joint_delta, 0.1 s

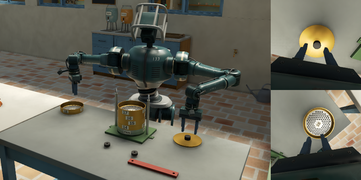R joints 105 113 -95 135 92 -100 73, 232 -428 129, 0 0 -100, -78 -63 -1, 32. L joints 89 65 -96 109 87 -84 35, 426 305 63, 0 0 -100, -16 -99 0, 55. Torso joints 385. Base. Camera 1784 342 727, -92 -22 -32, -24 97 3

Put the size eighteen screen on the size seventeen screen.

R492594485476456510359500 L499499499500499501500500 T501 B500500500
